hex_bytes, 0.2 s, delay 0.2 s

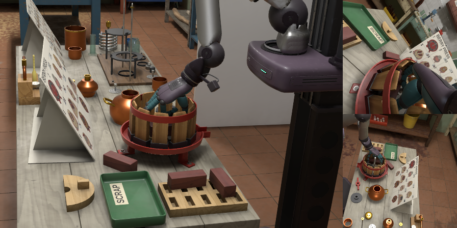R 31 679 1554, -3 97 24, -94 5 -33, 67, tips 16 -7 124, 19 32 78, 4 119 123, -13 114 119, -29 107 101. Base. Camera 799, 2 39 92, 100 -6 0

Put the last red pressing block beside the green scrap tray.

8008008008008008004C2800800800800800800800800800800800800800800800800800800
